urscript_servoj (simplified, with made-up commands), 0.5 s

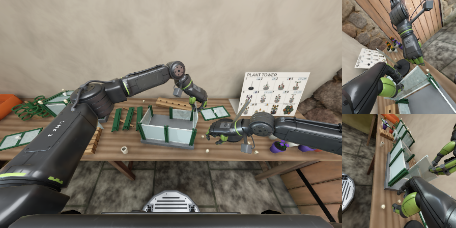R joints 92 73 -115 126 80 -34 -4, 370 -207 144, 0 1 -100, 54 84 1, 15, tips 15 25 124, 15 67 126, 6 44 74, -10 40 66, -21 39 59. L joints 85 6 -83 68 107 -62 -40, 488 -127 237, 0 -4 -100, 11 99 -4, 0, tips 15 -41 124, 24 -54 125, 7 -54 125, -10 -43 56, -22 -42 51. Torso joints 441. Base. Head 0 49. Camera 102 -3 648, 66 0 -75, 0 -100 0
right: servoj([1.6117, 1.2805, -2.0000, 2.2045, 1.3894, -0.5993, -0.0694])
right: rq_move(215)
right: set_thumb([0.015, 0.025, 0.124])
right: set_index([0.015, 0.067, 0.126])
right: set_middle([0.006, 0.044, 0.074])
right: set_ring([-0.010, 0.040, 0.066])
right: set_little([-0.021, 0.039, 0.059])
left: servoj([1.4768, 0.1079, -1.4523, 1.1955, 1.8631, -1.0758, -0.7020])
left: rq_move(255)
left: set_thumb([0.015, -0.041, 0.124])
left: set_index([0.024, -0.054, 0.125])
left: set_middle([0.007, -0.054, 0.125])
left: set_ring([-0.010, -0.043, 0.056])
left: set_little([-0.022, -0.042, 0.051])
set_torso([0.441])
set_base([0.000, 0.000, 0.0000])
set_head([-0.0006, 0.8511])

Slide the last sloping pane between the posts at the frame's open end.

right: rq_move(216)
right: set_thumb([0.015, 0.026, 0.125])
right: set_index([0.015, 0.068, 0.126])
right: set_middle([0.006, 0.043, 0.074])
right: set_little([-0.021, 0.039, 0.060])
left: servoj([1.4354, 0.1057, -1.4616, 1.1870, 1.8403, -1.0512, -0.7229])
left: set_thumb([0.018, -0.060, 0.117])
left: set_index([0.022, -0.045, 0.121])
left: set_middle([0.006, -0.046, 0.121])
left: set_ring([-0.010, -0.044, 0.055])
left: set_little([-0.021, -0.042, 0.051])
set_base([0.000, 0.000, -0.0001])
